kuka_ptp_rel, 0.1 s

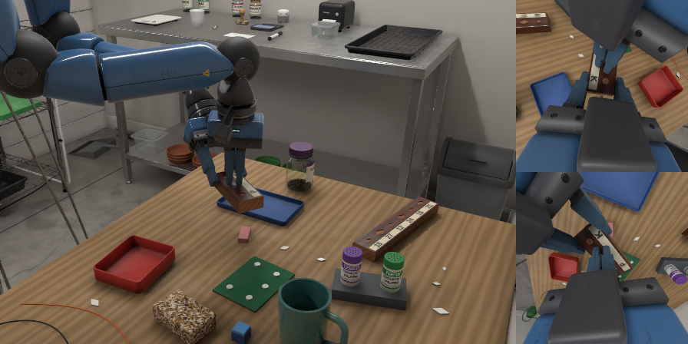R joints -20 18 76 5 -95 -71, 506 -35 138, -4 8 -100, 100 4 -4, 7. L joints -13 -2 86 42 -55 -63, 489 -1 123, 37 -64 -67, -87 -50 0, 49. Torso joints 845. Base. Camera 593 -867 561, -5 89 -44, 100 5 1

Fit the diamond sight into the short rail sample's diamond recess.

R: PTP_REL {A1 -0.74, A2 -0.21, A3 0.13, A4 -1.51, A5 0.48, A6 0.91}
R: GRIP(4.4)
L: GRIP(39.3)
